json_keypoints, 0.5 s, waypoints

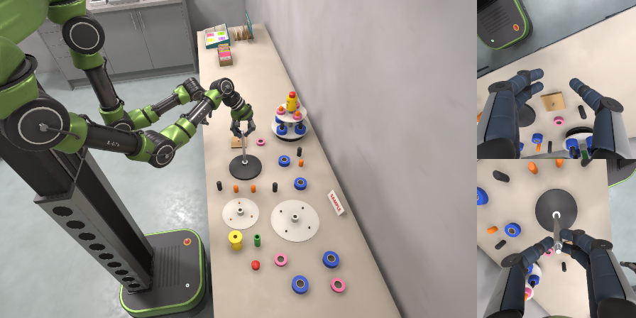R 563 163 220, -1 0 -100, -96 28 1, 7, tips 0 -12 144, 12 13 146, -12 10 145. L 407 411 133, 0 0 -100, 47 88 0, 40, tips 0 29 145, 12 -28 146, -12 -28 146. Base. Camera 486 -746 1044, 3 68 -73, 99 -13 -7
{"right": {"points": [564.2, 162.8, 340.2, 575.4, 159.1, 220.0, 549.9, 166.6, 220.4], "thumb": [0.0, -12.2, 143.9], "index": [11.5, 13.2, 145.8], "middle": [-11.5, 9.9, 144.8]}, "left": {"points": [407.4, 411.4, 252.8, 421.3, 437.5, 132.7, 393.1, 384.6, 132.9], "thumb": [0.0, 29.3, 145.3], "index": [11.5, -27.8, 146.5], "middle": [-11.5, -27.8, 146.5]}, "base": [0.0, 0.0, 0.000]}

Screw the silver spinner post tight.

{"right": {"points": [563.6, 163.5, 340.3, 572.8, 167.0, 220.3, 554.1, 159.6, 220.4], "thumb": [0.0, -3.9, 141.1], "index": [11.5, 5.7, 143.6], "middle": [-11.5, 4.5, 143.7]}, "left": {"points": [407.2, 411.3, 252.8, 421.3, 437.6, 132.8, 392.8, 384.4, 132.9], "thumb": [0.0, 29.6, 145.4], "index": [11.5, -28.1, 146.6], "middle": [-11.5, -28.1, 146.6]}, "base": [-0.2, 0.0, 0.000]}
